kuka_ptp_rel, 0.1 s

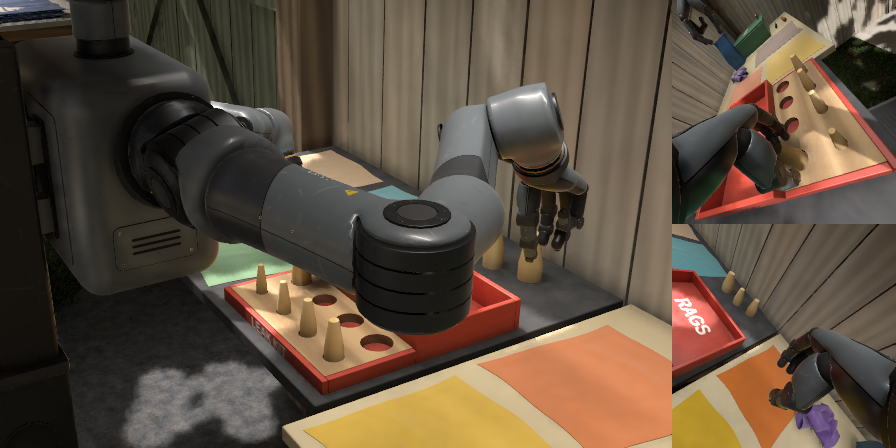R joints 17 88 -16 133 70 -58 34, 518 -259 236, 0 0 -100, 94 35 0, 34, tips 17 21 124, 26 72 125, 6 72 125, -13 40 67. L joints 8 74 -31 135 80 -53 -30, 398 169 69, 1 2 -100, -21 98 1, 47, tips 17 -15 123, 26 -78 125, 6 -78 125, -13 -41 66. Torso joints 666. Base. Camera -249 -1027 722, 47 79 -40, 86 -51 0

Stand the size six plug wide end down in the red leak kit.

L: PTP_REL {A1 0.04, A2 0.13, A3 0.18, A4 0.12, A5 0.19, A6 -0.07, A7 0.08}
L: GRIP(47.3)
